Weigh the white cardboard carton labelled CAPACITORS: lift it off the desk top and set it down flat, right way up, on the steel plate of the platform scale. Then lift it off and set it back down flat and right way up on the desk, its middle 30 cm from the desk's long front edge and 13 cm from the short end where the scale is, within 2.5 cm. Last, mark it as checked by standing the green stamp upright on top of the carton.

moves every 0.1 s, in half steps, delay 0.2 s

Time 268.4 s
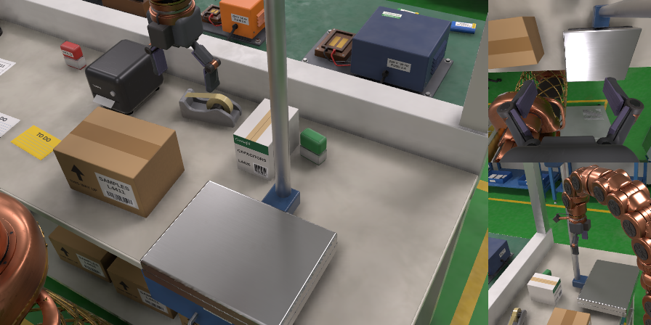C545 R464637433500600500585500447096e413551414

hold
R510516514503500499500
R523542534508500496500
R534566552511500493500
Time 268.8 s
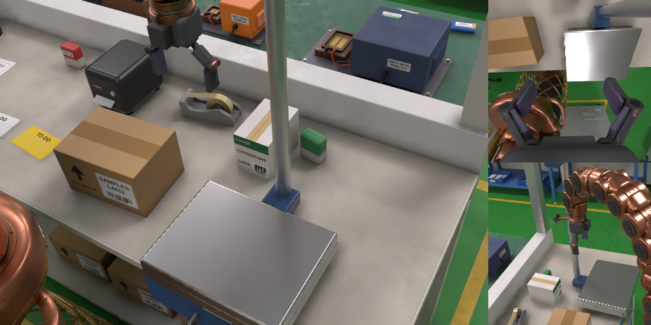C545 R465638434500600501585500447096e414552414

R538574560511500491500
R539578564513500492500
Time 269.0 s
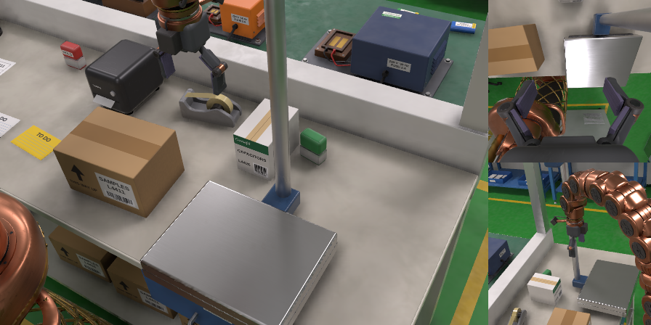C545 R468645440502600504585500447096e418556417

R540582565514500490500
R539584562514500490500
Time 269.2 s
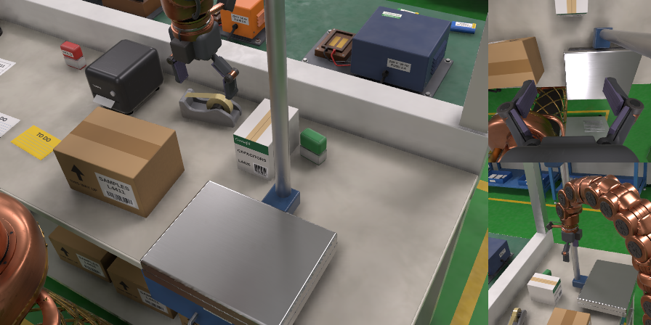C545 R473653447505600508585500447096e423561420

R538586558516500490500
R542588555516500490500
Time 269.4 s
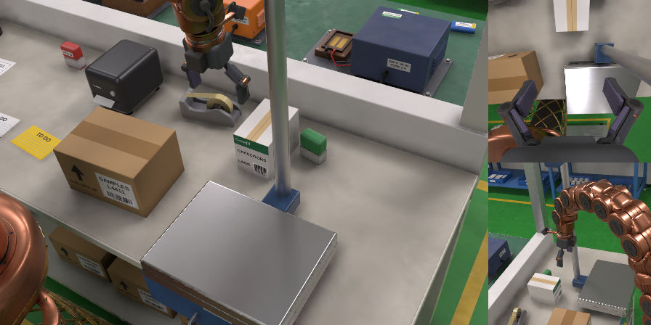C545 R478665455508599514585500447096e428566424

R544586554514500490500
R542588553514500490500
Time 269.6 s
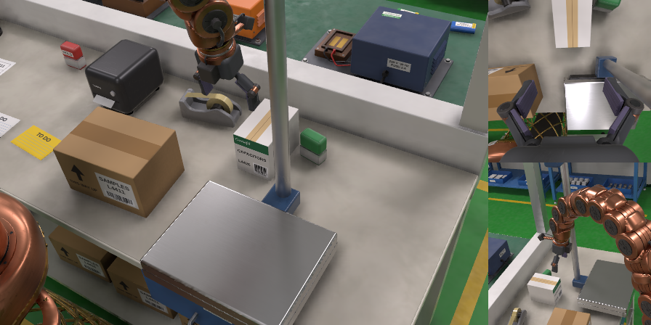C545 R483674461511598518585501447096e434573426

R539588550511502491500
R533582542508502494500
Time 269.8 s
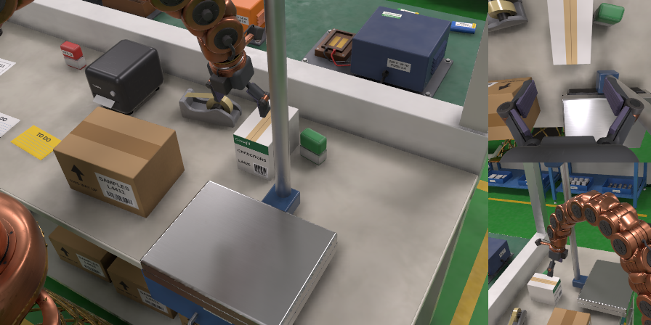C545 R486682465513597522585501447096e440580429

R527572536506500495500
R516550522
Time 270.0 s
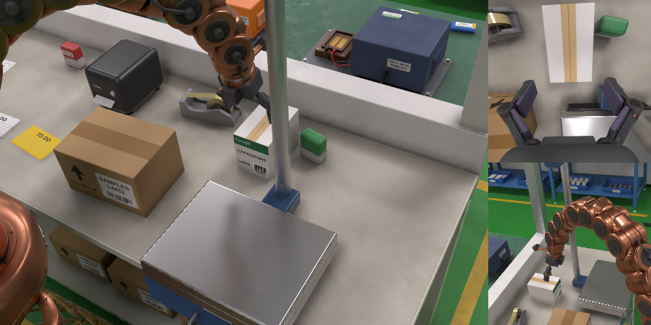C545 R490691470514596524584501446096e445588433

R505522510
hold
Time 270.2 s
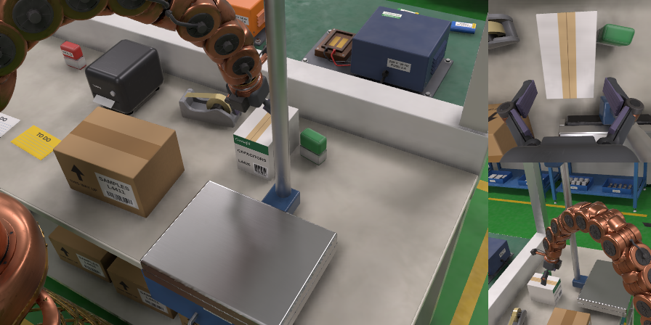C545 R492697473515596525585501447096e448593435

hold
R501504503
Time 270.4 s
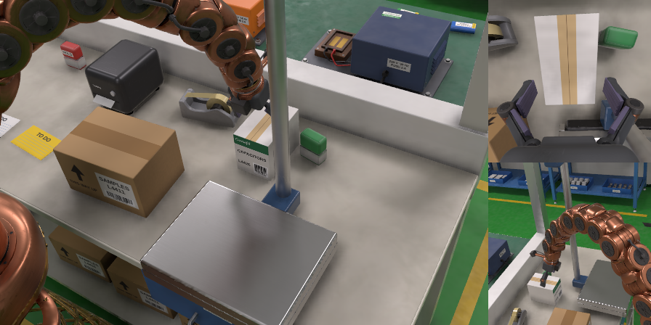C545 R492697473515596525585500447096e448593435

R505522510
R511542520
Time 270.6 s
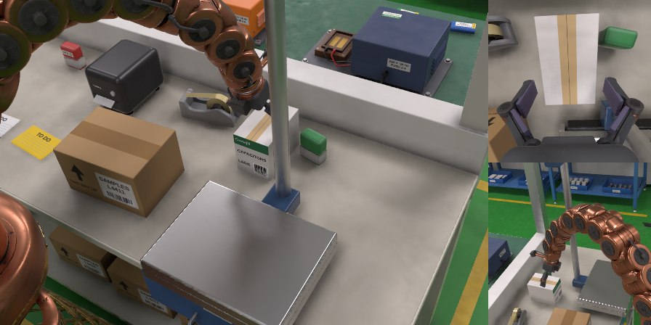C545 R493697473515596525585500447096e448593435

R512546521
R511538518
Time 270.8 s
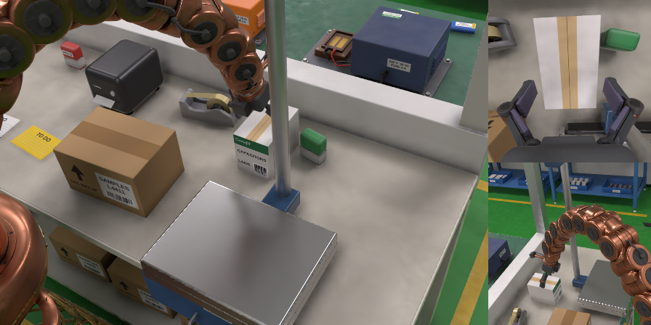C545 R493702475515596525585501447096e450597437

R510532516
R508532515
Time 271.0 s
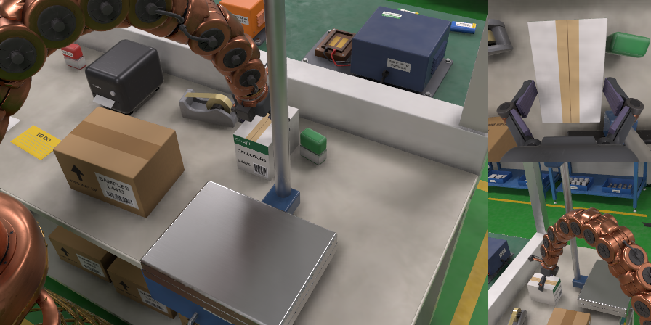C545 R495706477515596525585501447096e452601439

R504520508
R501506503
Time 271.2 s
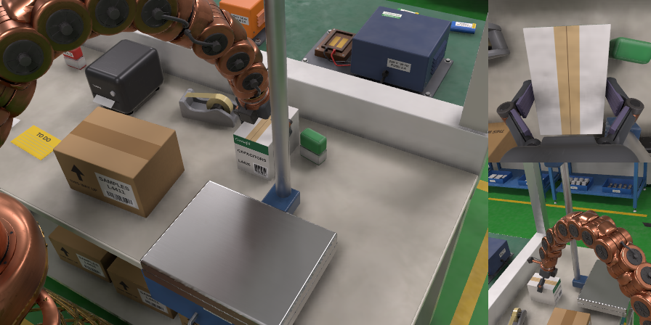C545 R496710479515596525585500447096e453604441

hold
hold
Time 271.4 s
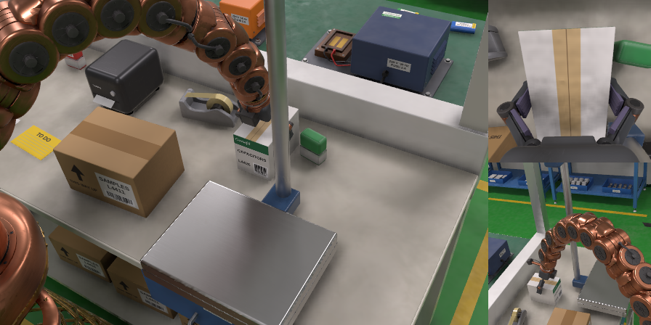C545 R496710479515596525585500447096e453605441

R498500499500500500460
R498500499500500500460
R500500500500500500460
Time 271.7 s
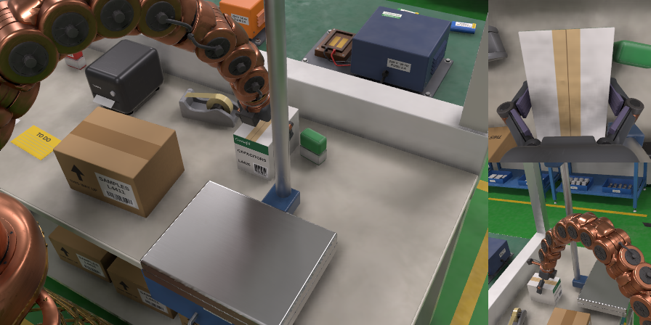C545 R496710479516596525585500447096e453605441

R500500500500500500460
R500500500500500500490
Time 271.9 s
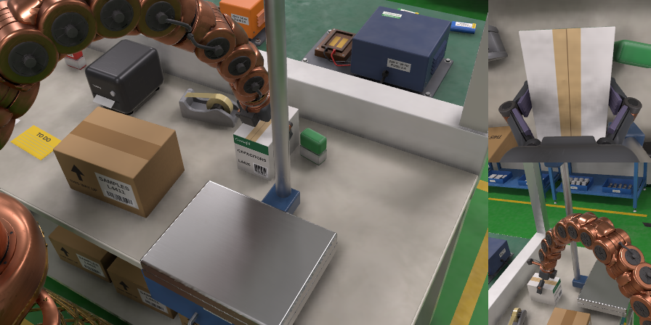C545 R496710479516595525585500447090e453605441

R500500500500500500490
R500496500500500500490
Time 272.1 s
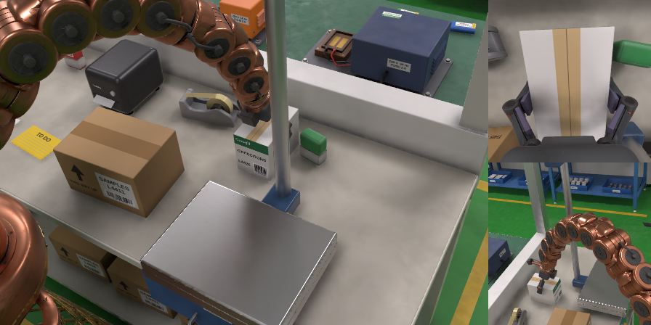C545 R496710479516595525585500447089e453605441

R500468500
R500432500
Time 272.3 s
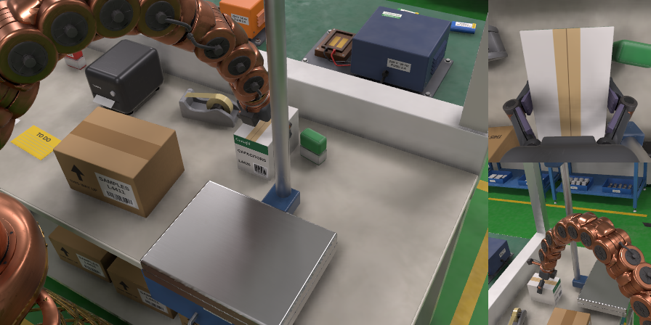C545 R496710479516596525585500447088e453605441

R494404492
R486398483
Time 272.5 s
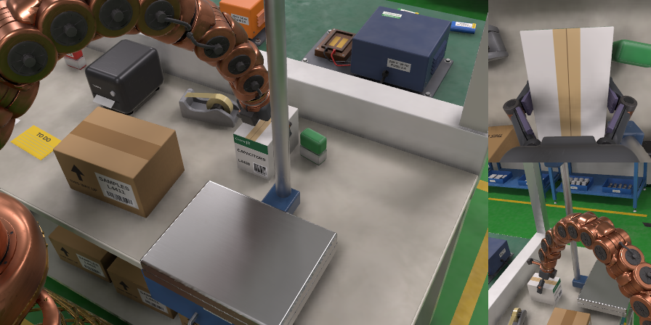C545 R496706479515596525585500447088e451600440

R470408463
R453430441
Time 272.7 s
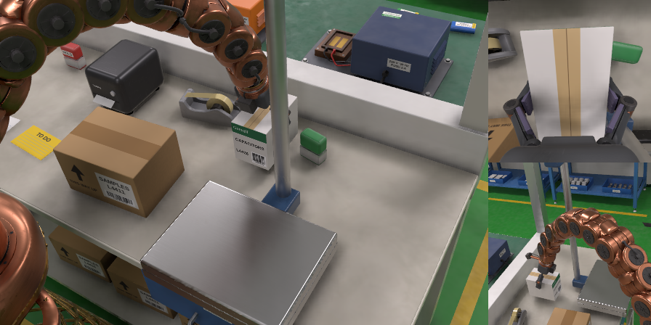C545 R495696478516595525585500447088e447592437

R441450427
R429476417e453454443
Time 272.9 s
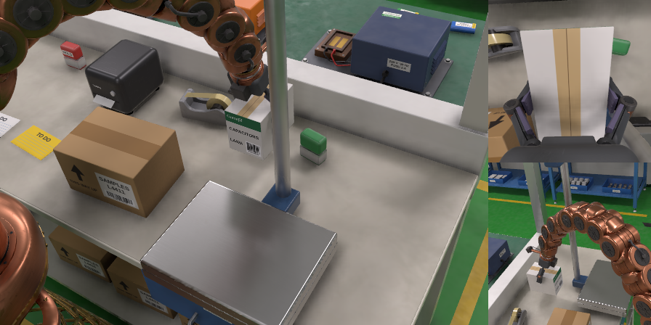C545 R491687474516595525585500447088e442584432

R429490413
R436494411
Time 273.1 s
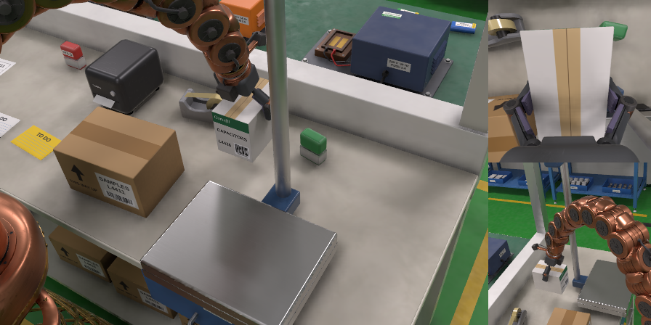C545 R484683465517595526584500446088e437579425

R448496406
R465496399
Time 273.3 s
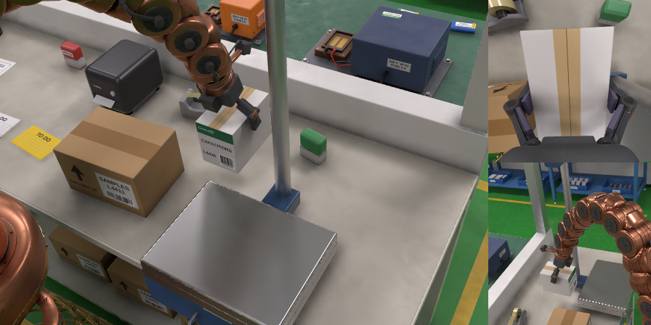C545 R476683456517595526584500447088e432576417

R482496390
R503494390
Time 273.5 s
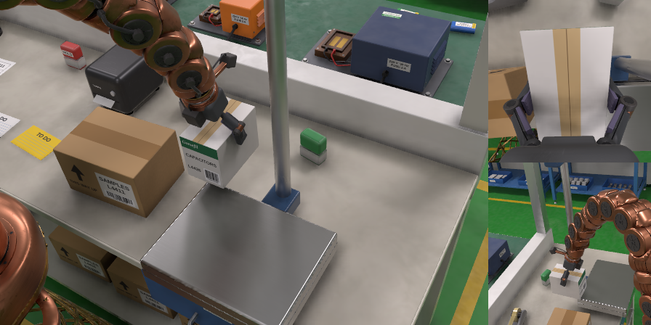C545 R470683443516595526585500447088e430574408

R521496391
R531498392
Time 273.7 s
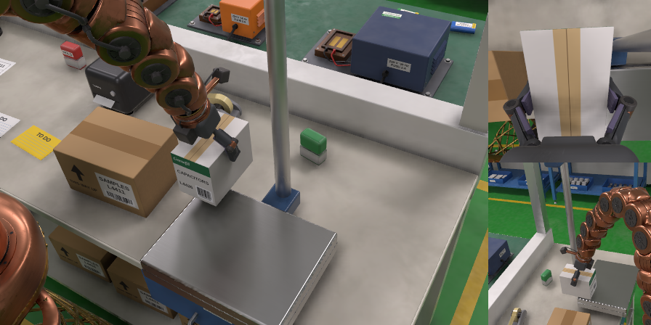C545 R470683431516595526585500447088e430573397

R536498392
R537500396498500499500
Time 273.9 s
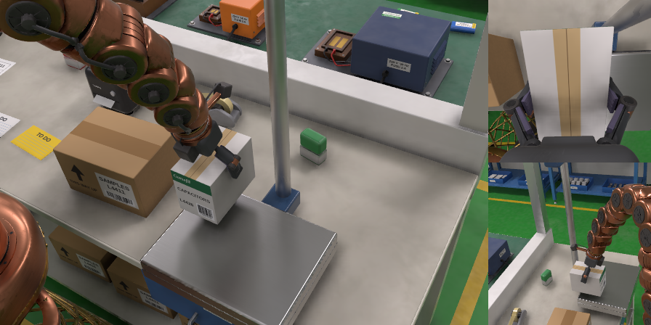C545 R472683422515595526585501447088e431574388

R533508414
R525516434
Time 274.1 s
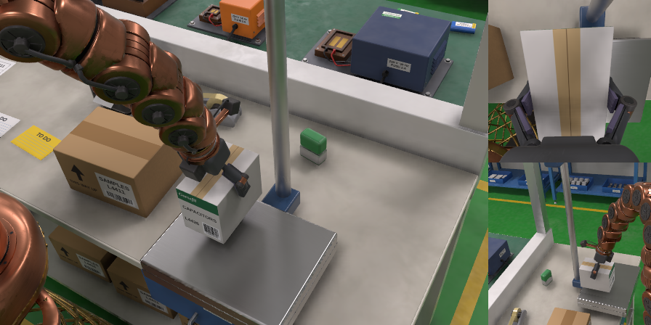C545 R476683411515595526585501447088e433575378

R514512462
hold
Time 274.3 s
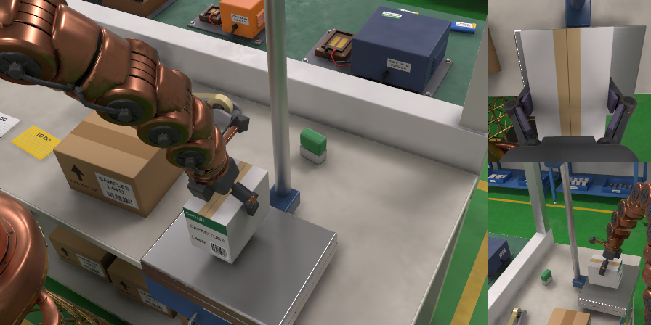C545 R479685401515595526585501447088e435577373

hold
hold
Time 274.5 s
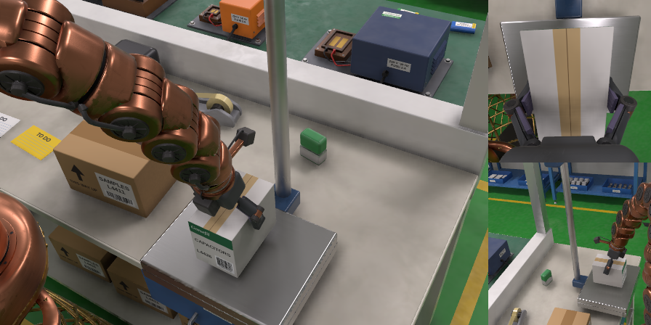C545 R480686400515595525585500447088e436578372

R500506500
R500514500
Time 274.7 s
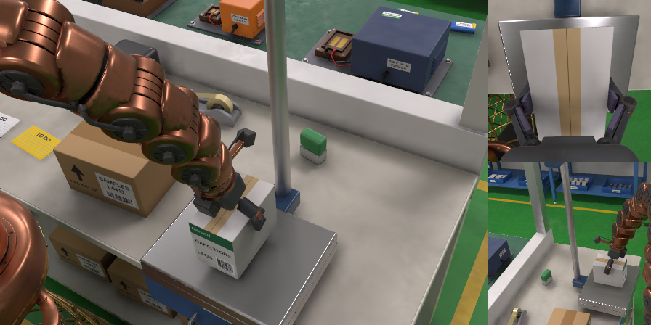C545 R480686400515596525585500447088e436578372

R498518499
R499516497
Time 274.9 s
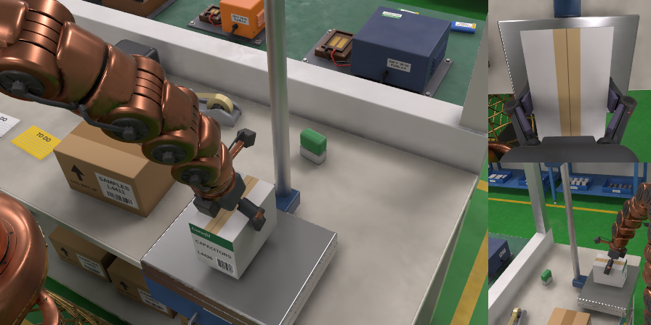C545 R480687400515596525585500447088e437579372

R501510498
hold
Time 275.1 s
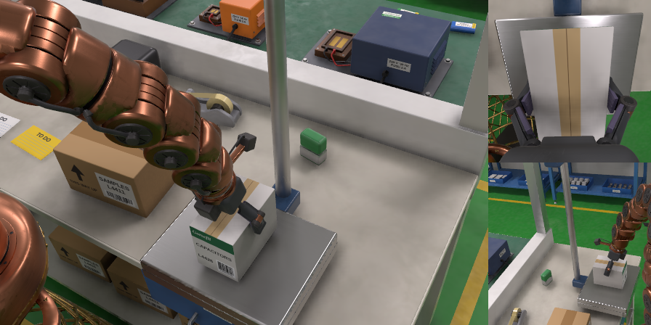C545 R480689400515596525585500447088e437580371

hold
R502500501500500500514
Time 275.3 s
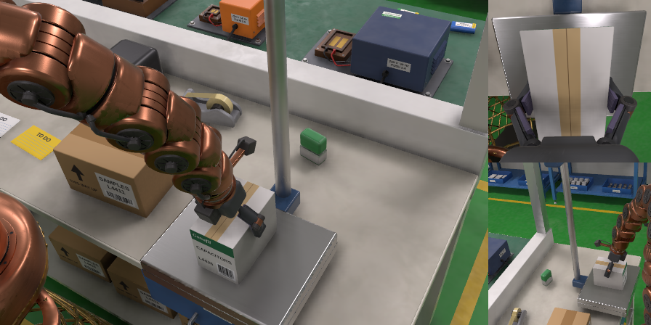C545 R480690399516596525585500447088e438581371

hold
hold
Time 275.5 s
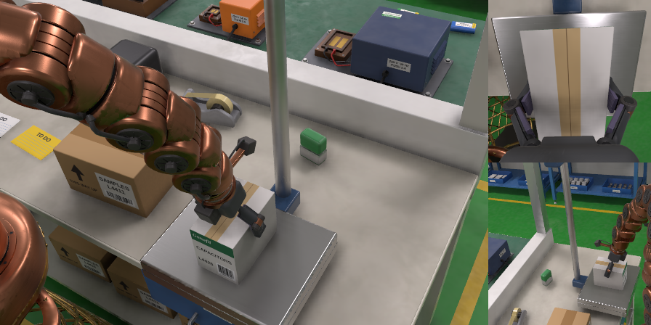C545 R480690399516596525585500447088e438581371

hold
hold
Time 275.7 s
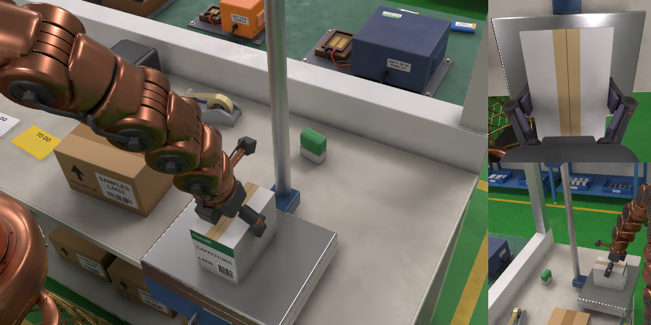C545 R480690400516596525585500447096e438581371

hold
hold
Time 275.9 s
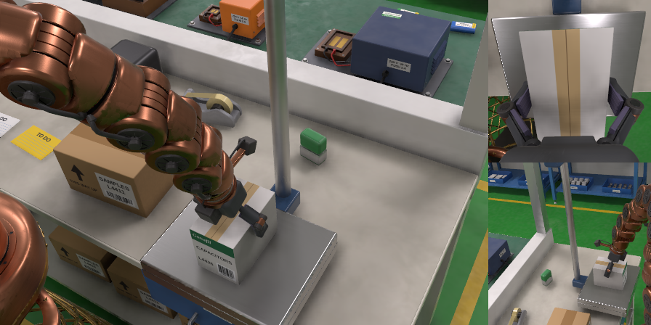C545 R480690400516596525585500447096e438581371

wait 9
R500500500500500500460
R500500500500500500460
R500500500500500500460
R500500500500500500460
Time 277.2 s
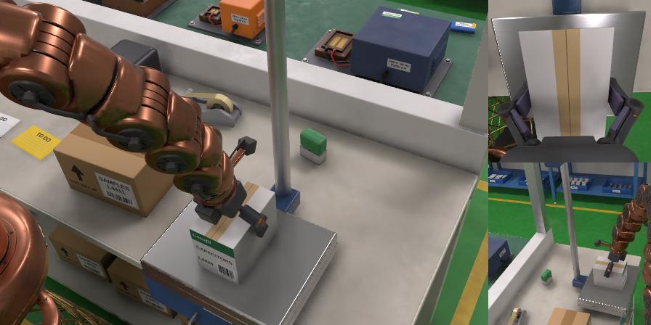C545 R480690400515596525585500447093e438581371

R500500500500500500490
R500502500500500500490
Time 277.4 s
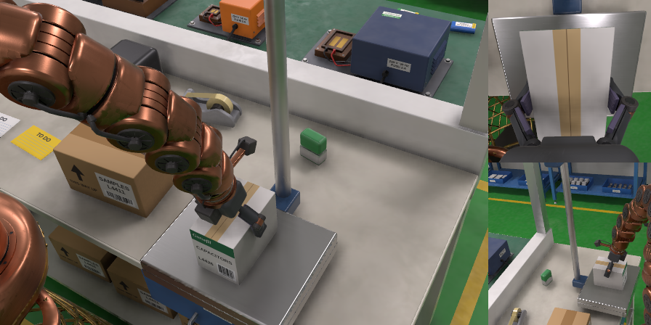C545 R480690400515596525585500447089e438581371

R500502500500500500490
hold
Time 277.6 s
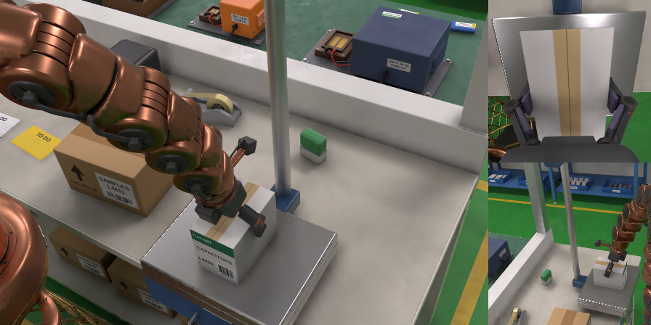C545 R480690400515596525585500447088e438581371

R508488500
R520464502
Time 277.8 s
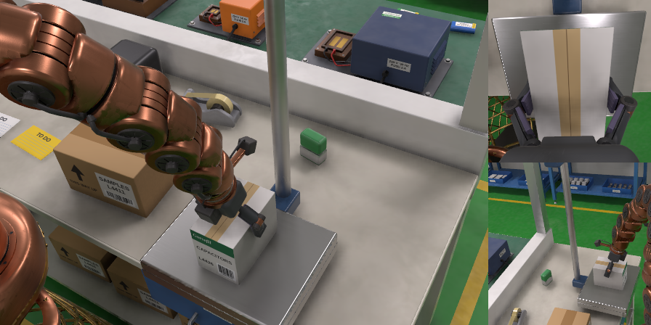C545 R480690400515596525585500447088e438581371

R546454506
R576468511
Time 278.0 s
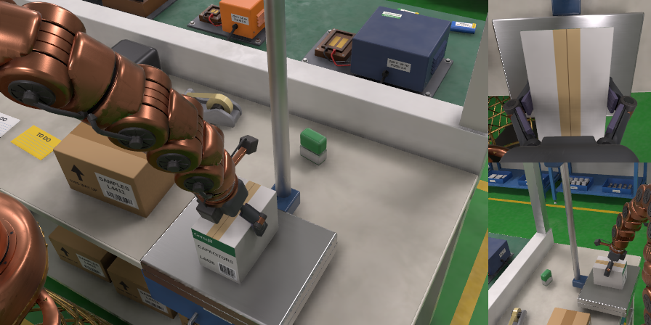C545 R482687400515596525585501447088e438579372

R603488513
R607496512
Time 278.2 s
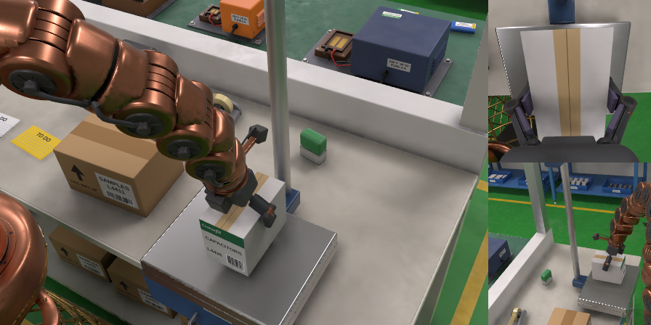C545 R490683401514596525585502447088e442579374

R604498516
R604496522
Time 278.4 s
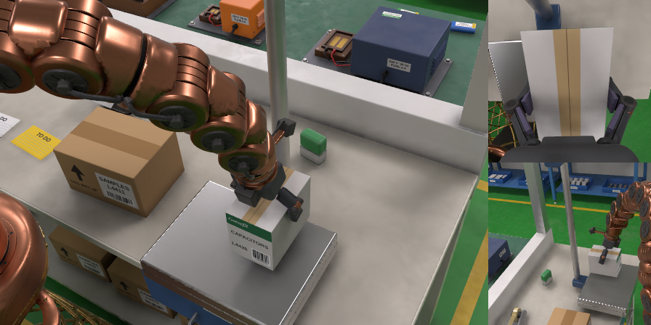C545 R501683402513596525585502447088e450582376

R602500530
R601500532
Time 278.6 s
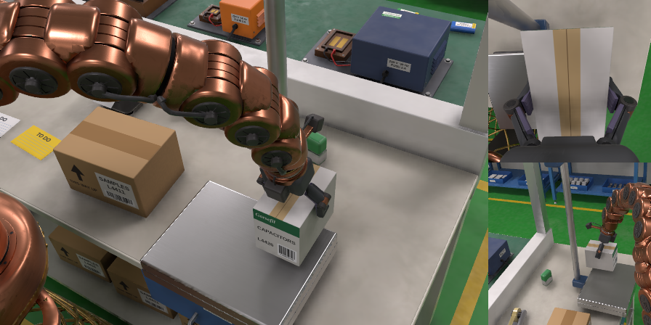C545 R515683405513596525585502447088e457586380

R599498533
R591498530e560544542
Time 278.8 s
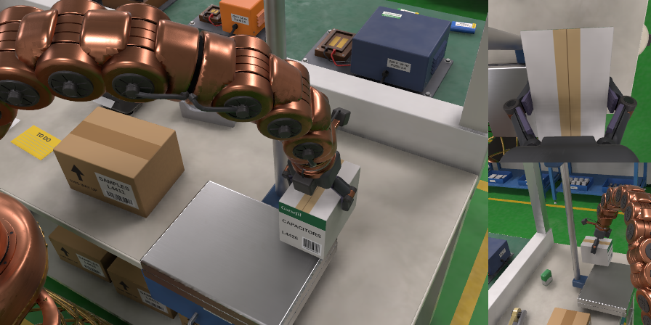C545 R526683408513596525585502447088e464592385

R583500530e558544531
R572510525e549554517
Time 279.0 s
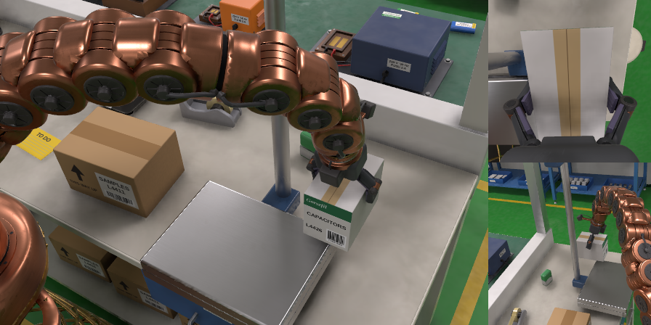C545 R534683411514596525585501447088e471597390

R564516524e542562513
R555526519e539568508
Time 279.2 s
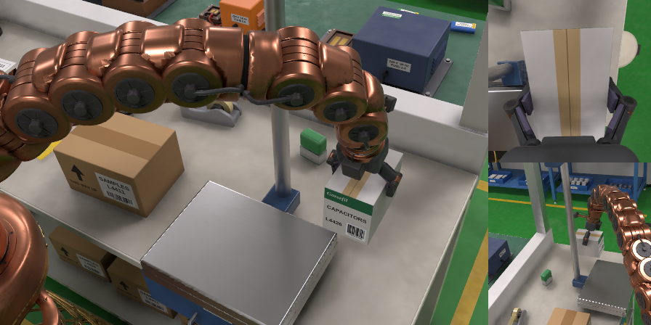C545 R542684414514596525585501447088e477604393

R540554513e530568503
R521584507
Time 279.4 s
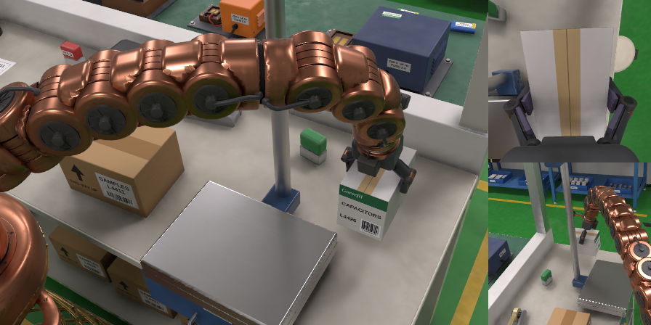C545 R548687416514596525585501447088e482611394

R506586500501500498500
R501568498
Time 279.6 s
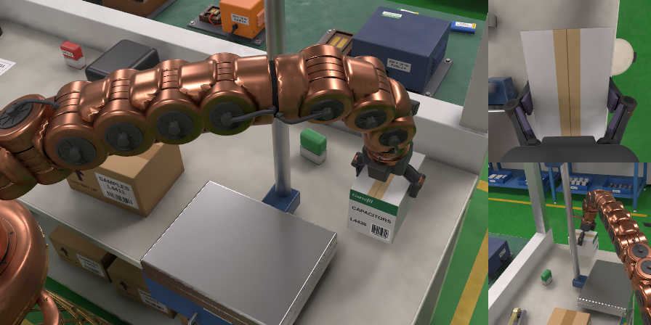C545 R551696417515596525585501447088e484619395

R499536497
R498510499
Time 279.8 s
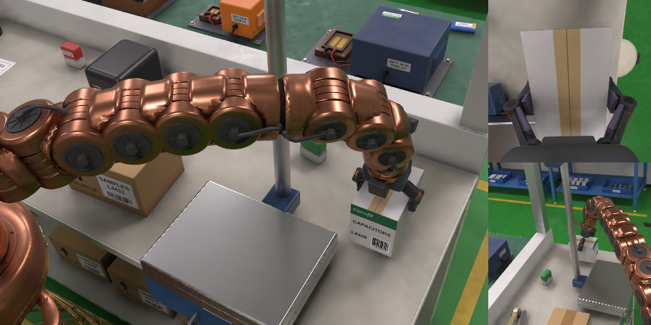C545 R551704417515595525585500447088e485624395

hold
hold
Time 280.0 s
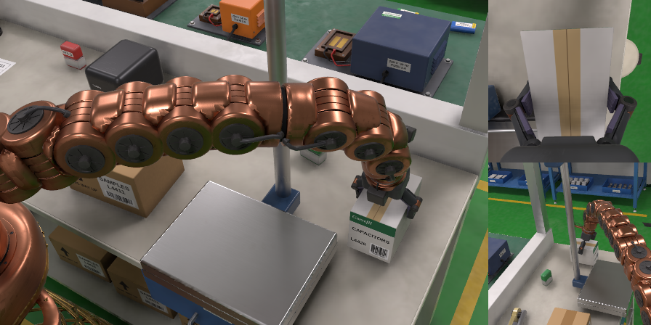C545 R551706417516595525585500447088e485625395

R501506498
R499514497
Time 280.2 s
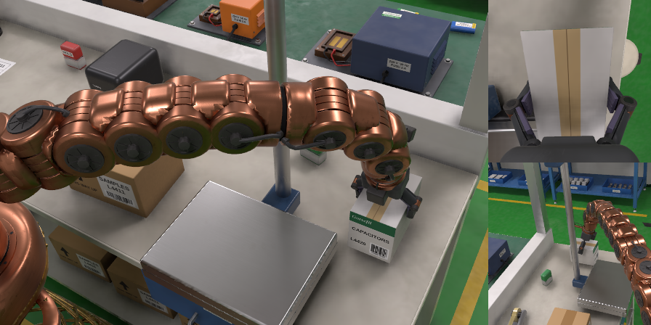C545 R551706417515596525585500447088e485625395

R498518499
R498514499
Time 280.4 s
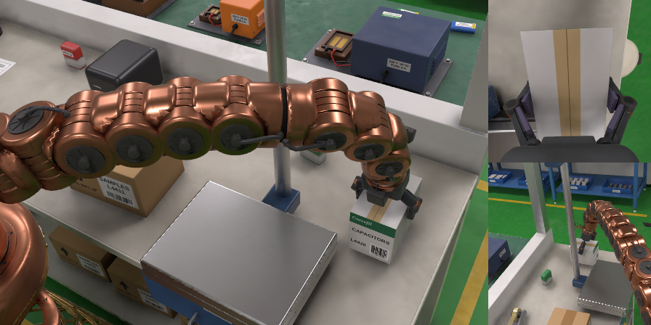C545 R551708417516595525585500447088e486626395

R500508500
hold
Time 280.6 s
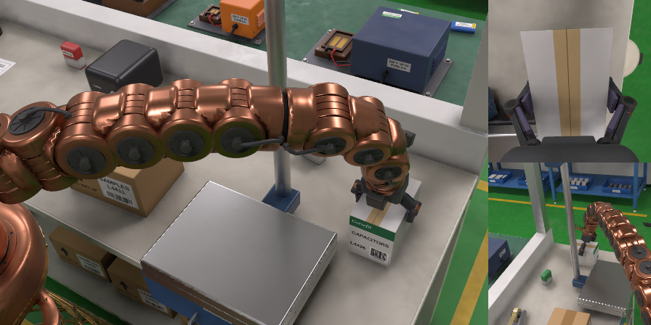C545 R551710417516595525585500447088e486627395

hold
R499500502500500500514
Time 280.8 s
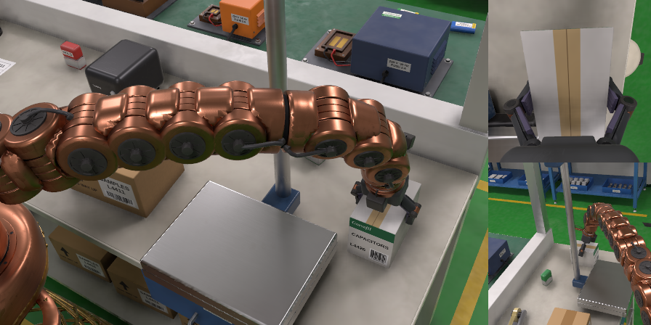C545 R551710417515596525585500447088e486628395

hold
hold
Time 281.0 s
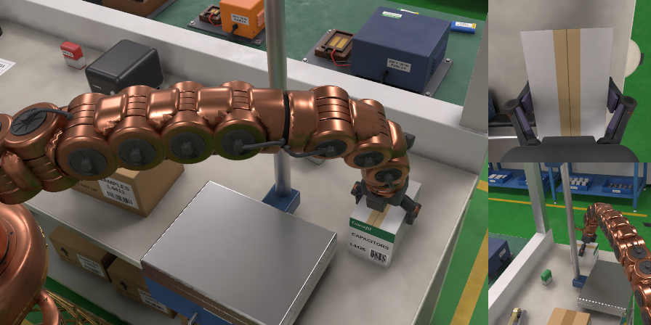C545 R551710417515595525585500447091e486628395

hold
R498484499
